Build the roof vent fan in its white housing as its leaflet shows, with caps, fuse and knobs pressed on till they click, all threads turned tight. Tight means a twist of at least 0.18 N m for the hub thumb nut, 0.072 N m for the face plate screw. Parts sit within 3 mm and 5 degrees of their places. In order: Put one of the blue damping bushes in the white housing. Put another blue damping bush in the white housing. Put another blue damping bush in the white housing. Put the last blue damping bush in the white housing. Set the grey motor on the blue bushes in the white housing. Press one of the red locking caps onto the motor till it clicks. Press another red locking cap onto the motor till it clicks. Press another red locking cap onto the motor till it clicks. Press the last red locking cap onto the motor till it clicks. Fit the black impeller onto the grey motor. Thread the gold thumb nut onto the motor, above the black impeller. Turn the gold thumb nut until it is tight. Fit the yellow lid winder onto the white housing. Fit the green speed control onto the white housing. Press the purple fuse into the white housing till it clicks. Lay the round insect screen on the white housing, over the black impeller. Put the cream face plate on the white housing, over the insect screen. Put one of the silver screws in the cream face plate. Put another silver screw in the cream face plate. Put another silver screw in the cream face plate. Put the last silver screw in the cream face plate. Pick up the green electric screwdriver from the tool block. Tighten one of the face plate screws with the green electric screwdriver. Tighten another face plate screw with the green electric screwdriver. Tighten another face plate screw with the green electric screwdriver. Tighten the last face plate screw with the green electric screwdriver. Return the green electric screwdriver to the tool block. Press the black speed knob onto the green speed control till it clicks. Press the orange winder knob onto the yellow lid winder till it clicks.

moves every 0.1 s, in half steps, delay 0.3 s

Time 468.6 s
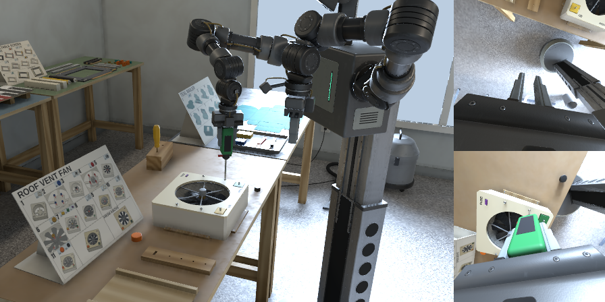C522 R505659656499600501598500521042e477564702 L548608538500600500527500596020e600528506

hold
hold
R500514502
hold
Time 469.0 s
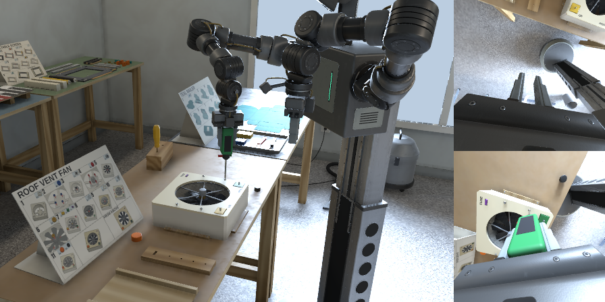C522 R505659656499600501598500521042e477564702 L548608538500600500527500596020e600528506

hold
hold
R500514500
hold
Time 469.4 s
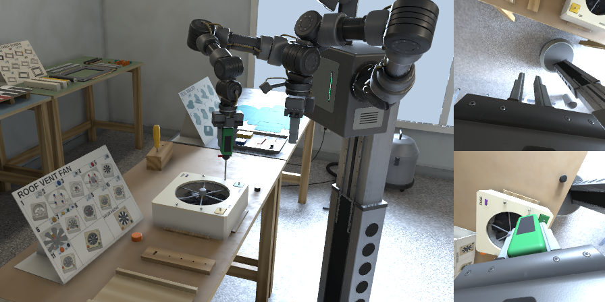C522 R505659656499600501598500521042e477564703 L548608538500600500527500596020e600528506

hold
hold
hold
R500514500
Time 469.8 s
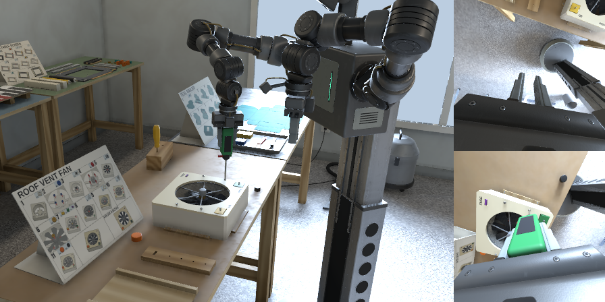C522 R505659656499600501598500521042e477565702 L548608538500600500527500596020e600528506

hold
hold
hold
hold
